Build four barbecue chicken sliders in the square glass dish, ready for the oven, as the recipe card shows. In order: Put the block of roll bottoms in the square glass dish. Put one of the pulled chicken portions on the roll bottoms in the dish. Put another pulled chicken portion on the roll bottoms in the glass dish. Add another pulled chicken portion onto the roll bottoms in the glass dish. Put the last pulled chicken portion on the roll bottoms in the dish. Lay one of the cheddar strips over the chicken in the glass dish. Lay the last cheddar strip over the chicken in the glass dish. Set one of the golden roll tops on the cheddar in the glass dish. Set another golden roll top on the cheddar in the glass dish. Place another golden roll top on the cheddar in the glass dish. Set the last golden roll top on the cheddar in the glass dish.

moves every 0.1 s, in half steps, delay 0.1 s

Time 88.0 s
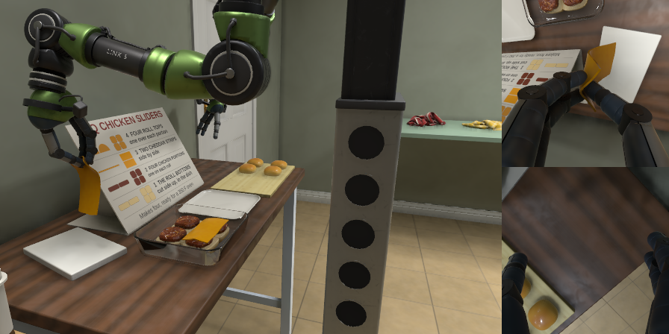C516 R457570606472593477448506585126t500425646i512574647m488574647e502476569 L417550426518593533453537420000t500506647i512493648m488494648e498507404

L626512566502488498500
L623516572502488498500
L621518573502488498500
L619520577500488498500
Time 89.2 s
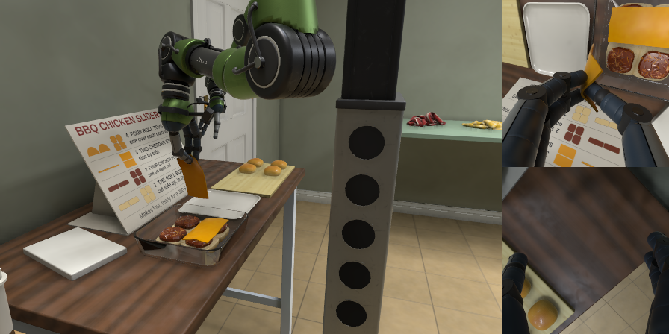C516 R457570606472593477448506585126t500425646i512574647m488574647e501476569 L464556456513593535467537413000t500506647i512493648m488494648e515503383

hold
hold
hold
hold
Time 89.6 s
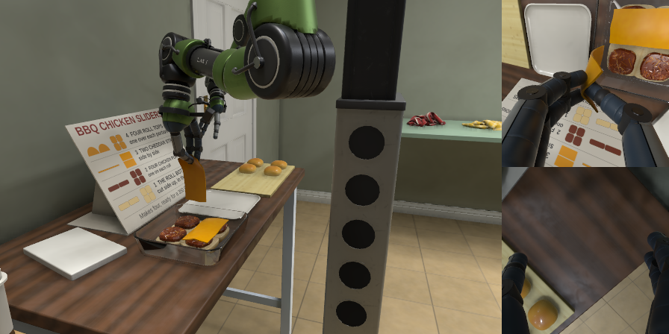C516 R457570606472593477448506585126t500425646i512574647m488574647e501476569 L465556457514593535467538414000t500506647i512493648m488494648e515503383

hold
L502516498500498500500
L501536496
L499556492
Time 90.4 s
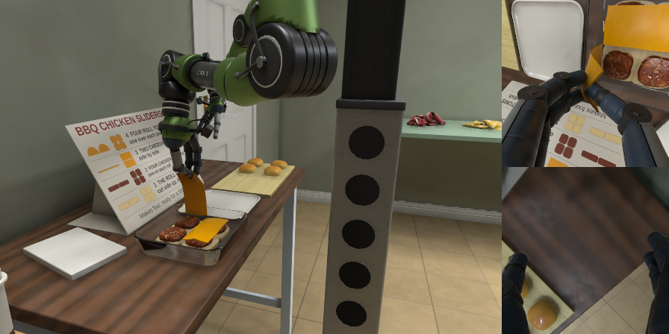C516 R457570606472593477448506585126t500425646i512574647m488574647e501476569 L464566455514593535468538413000t500506647i512493648m488494648e516503383

L479550436
L480554439
L482558443
L483558447
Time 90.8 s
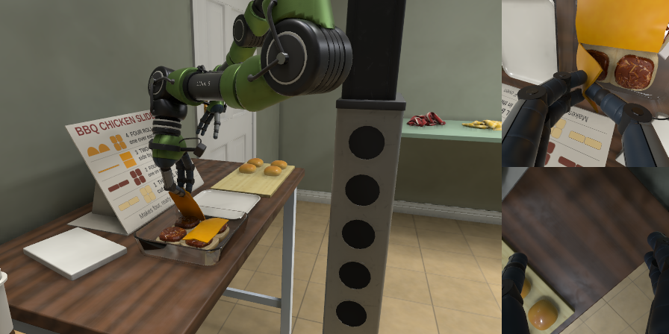C516 R457570606472593477448506585126t500425646i512574647m488574647e502476569 L460575445513593535467538413000t500506647i512493648m488494648e522502384

L485556451
L487552460
L491546466
L492542473
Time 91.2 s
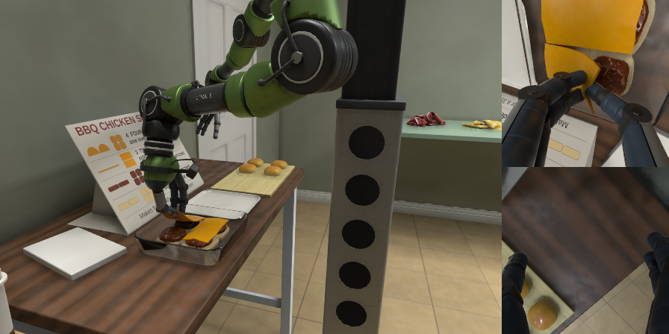C516 R457570606472593477448506585126t500425646i512574647m488574647e501476569 L457584438513593535467538413000t500506647i512493648m488494648e525502387

L493534477m500511495
L496522483t500496496i500502497m500503497
L497508492t500511499i500489499m500489499
L499498496t500520499i500481499m500482499
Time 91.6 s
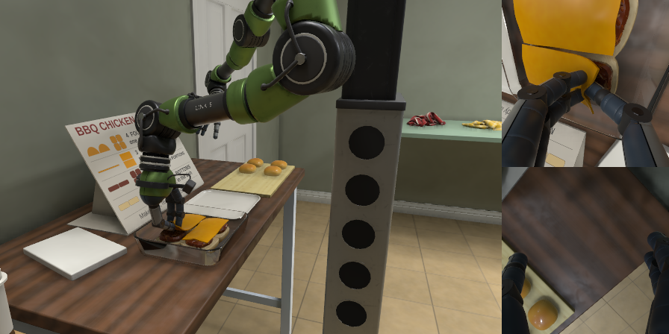C516 R457570606472593477448506585126t500425646i512574647m488574647e501476569 L456590434513593535467538413000t500506647i512493647m488494648e525502389

L500494498t500523499i500479500m500478499
Lt500515500i500487500m500486500
L503494496t500506500
hold
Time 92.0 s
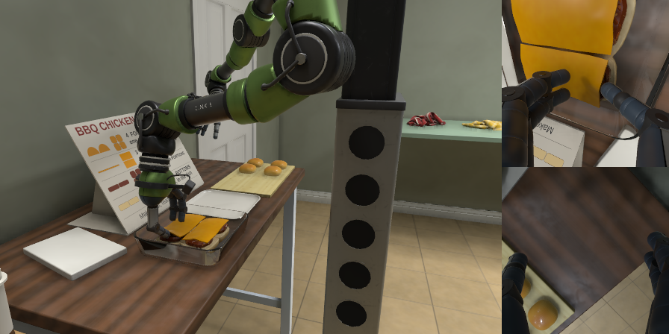C516 R457570606472593477448506585126t500425646i512574647m488574647e501476569 L456590434513593535467537413037t500528645i512474646m488474646e525502389

hold
L500498498
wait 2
L496488487
L493474477
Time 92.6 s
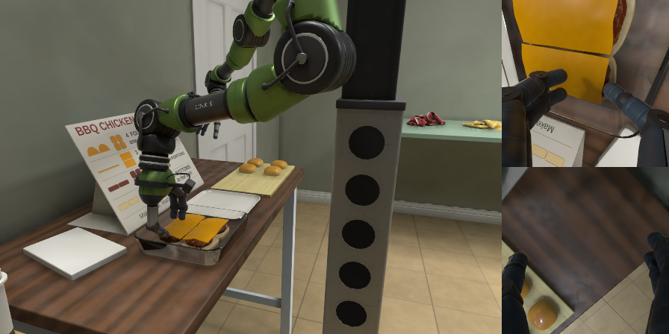C516 R457570606472593477448506585126t500425646i512574647m488574647e501476569 L456589434513593535467537413040t500529645i512472646m488472647e525502389

L493444477500500498500
L494418483500502500500
L488402496498512502500
L483404506495524505500t500504500i500496500m500496500
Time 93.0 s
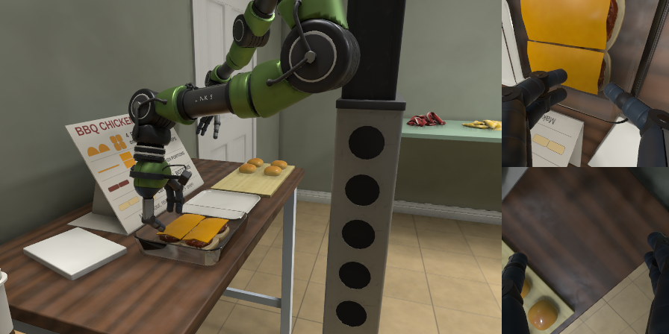C516 R457570606472593477448506585126t500425646i512574647m488574647e501476569 L455582431513593535467538413040t500529645i512472646m488472647e528501390

L476432515491536507500t500512500i500487500m500487500
L473462520491542509500t500516500i500483500m500483500
L470488524490544511500t500513500i500487500
L470500524492546511500
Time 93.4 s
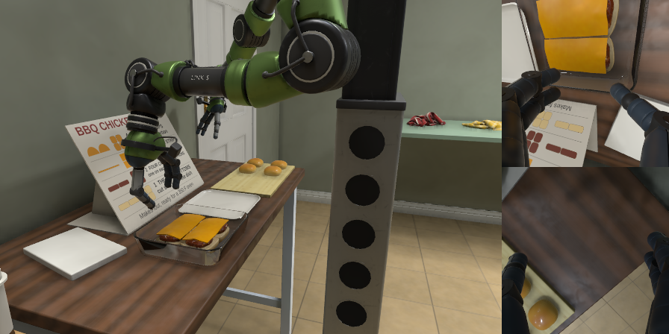C516 R457570606472593477448506585126t500425646i512574647m488574647e501476569 L451570433515594529452533418060t500539646i512462647m488462647e526502389

L470506524492546511500
L471508522494546513500
L473510522496544514500
L475510519496538512500
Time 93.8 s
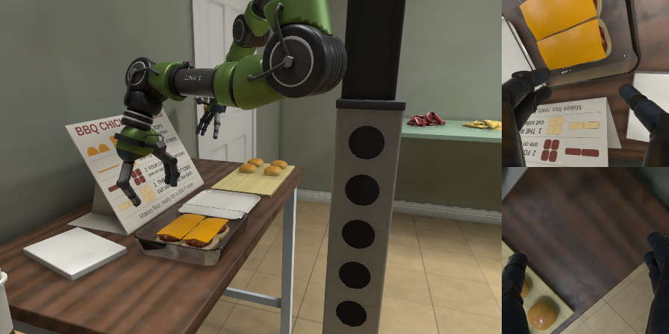C516 R457570606472593477448506585126t500425646i512574647m488574647e501476569 L446570437516597521431526432074t500546646i512455647m488455647e521503389

L482508516497530510500
L486506510499522508500
L493504505
hold
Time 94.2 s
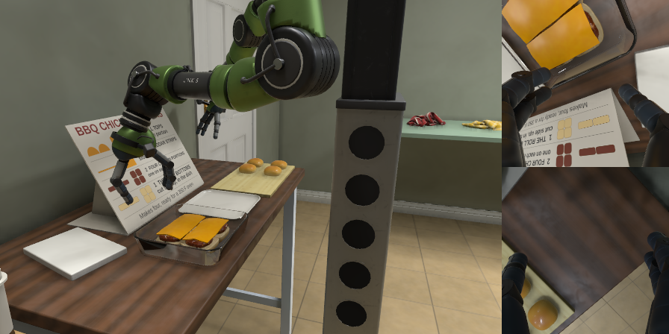C516 R457570606472593477448506585126t500425646i512574647m488574647e502476569 L443572440514598516418520446074t500546646i512455647m488455647e519504390

hold
L502500498500502500500
hold
hold
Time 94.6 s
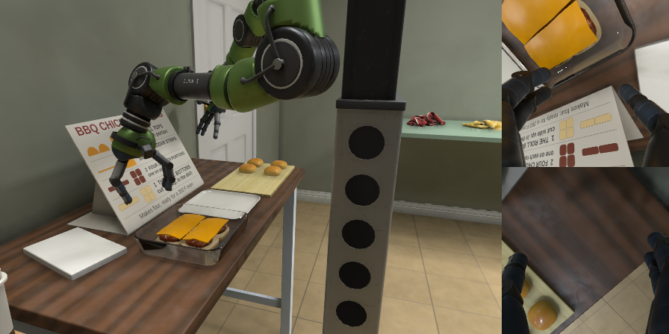C516 R457570606472593477448506585126t500425646i512574647m488574647e502476569 L442572440513598515417519448074t500546646i512455647m488455647e519504390

hold
B499498499
B495490497
B489479494
B482468491
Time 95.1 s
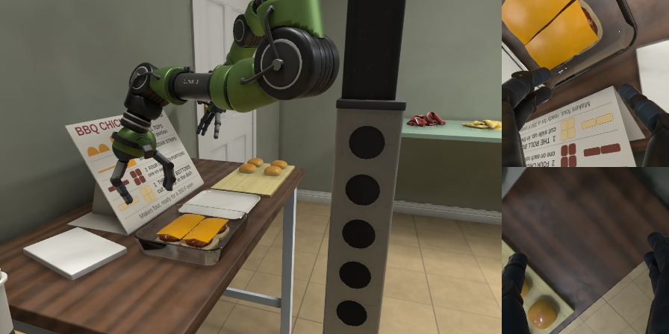C516 R458570607472593477448505586126t500425646i512574647m488574647e503476570 L443572441514598516416520449074t500546646i512455647m488455647e520504391

B477459488
B472451486
L506496503 B469446484
B467443483
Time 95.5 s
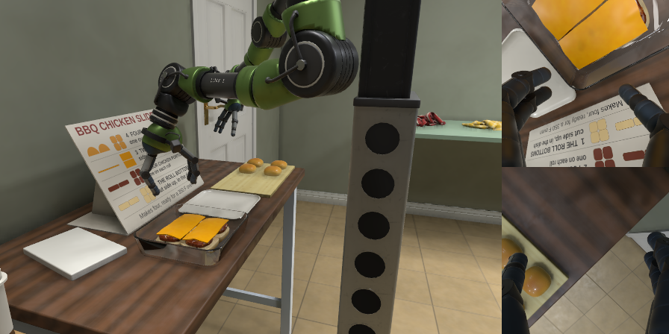C516 R478570621471593478451505587126t500425646i512574647m488574647e521476583 L457572456514598515415520452074t500546646i512455647m488455647e532504403

B467442482
B468442483
B469446484
B472451485
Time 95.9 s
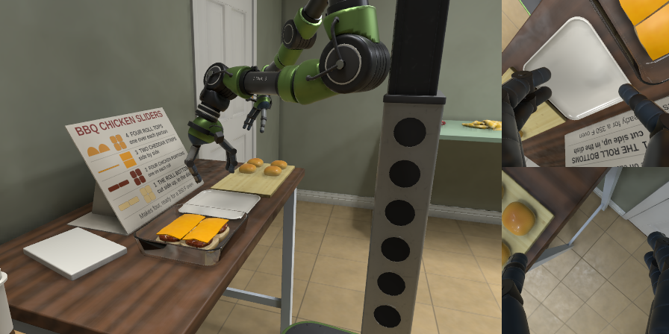C516 R508570642470593479456506589126t500425646i512574647m488574647e549476601 L479572478515598514412519456074t500546646i512455647m488455647e551504421

B476459487
B482467490
B488478493
B494489497
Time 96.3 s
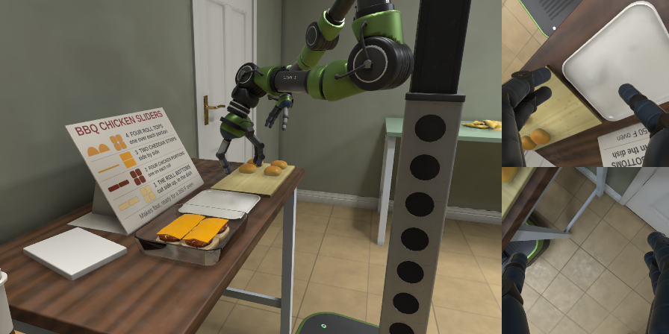C516 R532570657469593480459506591126t500425646i512574647m488574647e570476614 L497572494515598513411519459074t500546646i512455647m488455647e566504434

B499494498
B501488497
B502477493
B502466490
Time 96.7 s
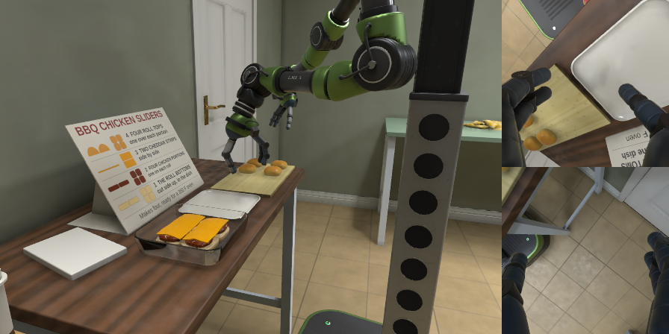C516 R535570659469593481460505591126t500425646i512574647m488574647e575476617 L499572497516598514410520460074t500546646i512455647m488455647e569504438

B502456487
B502449486
B502444484
B503442483
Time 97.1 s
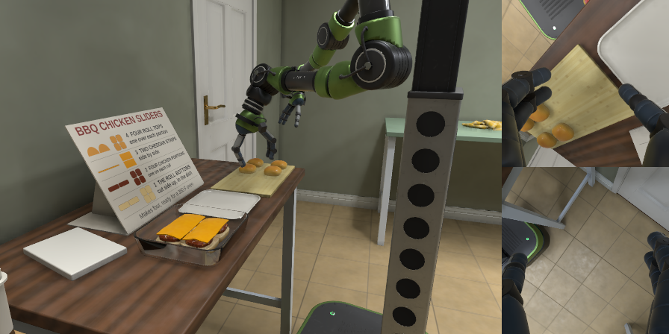C516 R549570677468593482463505593126t500425646i512574647m488574647e587475634 L507572517516598513409519464074t500546646i512455647m488455647e573504454

B503442483
B503444484
B502448485
B502455487
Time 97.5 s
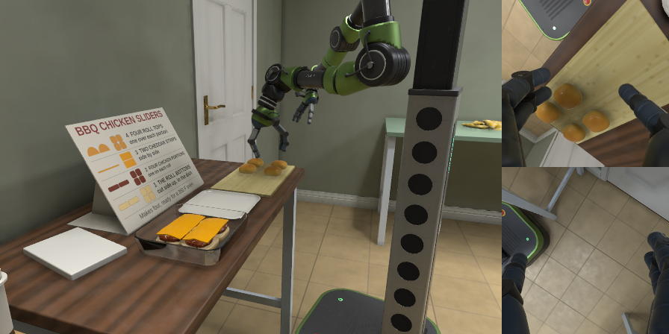C516 R568570702467593483468506594126t500425646i512574647m488574647e604476656 L518572543516598512407519468074t500546646i512455647m488455647e582504477

B502463489
B501473492
B501484495
hold
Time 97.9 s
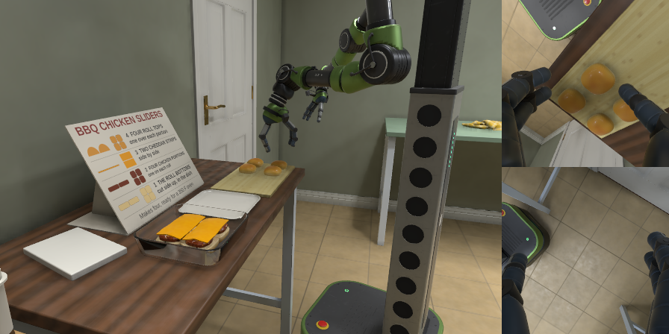C516 R583570718467593484471506595126t500425646i512574647m488574647e616476669 L527572561516598511406519471074t500546646i512455647m488455647e589504492

hold
hold
hold
hold
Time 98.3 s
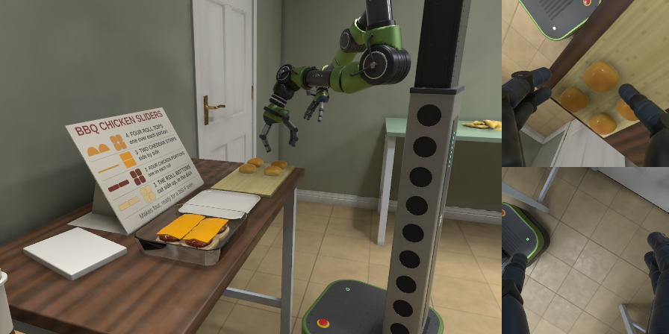C516 R583570717467593485471505596126t500425646i512574647m488574647e617476671 L527572561517598512406520471074t500546646i512455647m488455647e589504493

hold
hold
hold
hold
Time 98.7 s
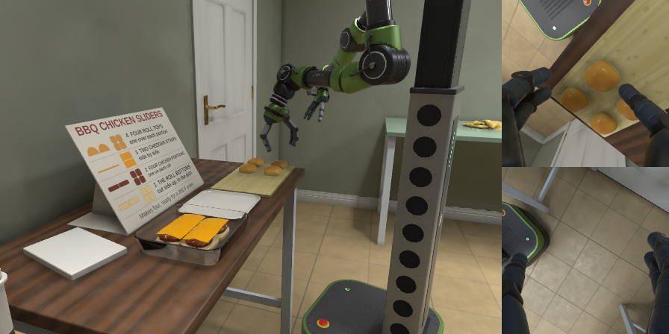C516 R584570718467593484471506596126t500425646i512574647m488574647e617476671 L528572562517598511406519471074t500546646i512455647m488455647e589504493

hold
hold
hold
hold
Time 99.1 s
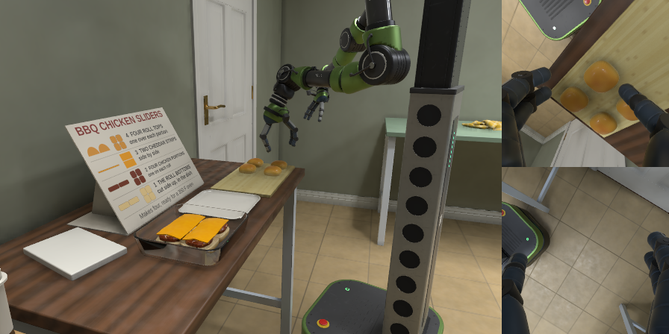C516 R583570718467593485471506596126t500425646i512574647m488574647e617476671 L527572561517598512406520471074t500546646i512455647m488455647e589504493

L500498500500506502500
L497498504497512504500
L493500507497520506500
L490500511497528508500
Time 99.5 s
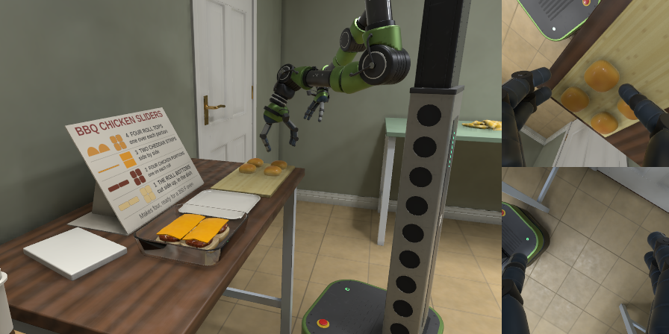C516 R583570718467593484471506596126t500425646i512574647m488574647e617476671 L527572562516598511405519474074t500546646i512455647m488455647e589504493

L490500515497536510500
L489500519494540511500
L489500521496544514500
L489502519496544514500
